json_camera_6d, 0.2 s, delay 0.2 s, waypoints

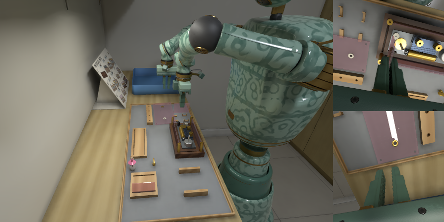R -1 -140 1124, -3 87 49, -99 3 -10, 13. L 72 -32 912, -2 87 48, 11 48 -87, 2. Base. Camera 570, 3 -87 -49
{"right": {"position": [-0.001, -0.140, 1.124], "rotation": [0.102, 0.490, -0.866, -0.994, 0.026, -0.103], "gripper": 0.013}, "left": {"position": [0.072, -0.032, 0.912], "rotation": [0.994, -0.038, 0.104, 0.109, 0.483, -0.869], "gripper": 0.002}, "base": [0.000, 0.000, 0.000]}

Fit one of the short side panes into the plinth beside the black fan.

{"right": {"position": [-0.001, -0.139, 1.123], "rotation": [0.114, 0.494, -0.862, -0.993, 0.032, -0.113], "gripper": 0.013}, "left": {"position": [0.077, -0.021, 0.930], "rotation": [0.994, -0.033, 0.101, 0.104, 0.493, -0.864], "gripper": 0.000}, "base": [-0.001, 0.000, 0.000]}
